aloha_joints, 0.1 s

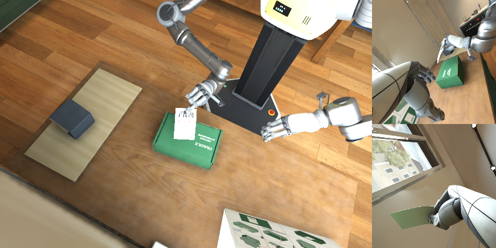R joints 41 40 -71 114 112 84 -98, 671 -131 214, 97 -20 -14, 19 21 96, 0, tips 18 44 134, 19 55 136, 7 49 67, -11 47 60. L joints 84 77 -118 118 -53 -13 140, 548 176 191, 23 -25 -94, -65 68 -34, 81, tips 11 -2 134, 25 -99 135, 6 -100 135, -11 -100 132. Torso joints 753. Base. Camera 1090 61 989, -43 -19 -88, -55 83 9
[1.467, 1.352, -2.058, 2.063, -0.918, -0.220, 2.440, 0.79, 0.011, -0.002, 0.134, 0.025, -0.099, 0.135, 0.006, -0.100, 0.135, -0.011, -0.100, 0.132, 0.713, 0.705, -1.246, 1.996, 1.954, 1.469, -1.710, 0.00, 0.018, 0.044, 0.134, 0.019, 0.055, 0.136, 0.007, 0.049, 0.067, -0.011, 0.047, 0.060, 0.753, 0.000, 0.000, 0.000]

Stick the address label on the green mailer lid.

[1.465, 1.352, -2.057, 2.062, -0.919, -0.220, 2.440, 0.79, 0.011, -0.002, 0.134, 0.025, -0.099, 0.135, 0.006, -0.099, 0.135, -0.011, -0.100, 0.131, 0.716, 0.622, -1.203, 1.984, 2.031, 1.563, -1.881, 0.00, 0.021, 0.056, 0.129, 0.021, 0.042, 0.131, 0.007, 0.048, 0.068, -0.011, 0.046, 0.060, 0.753, 0.000, 0.000, 0.000]
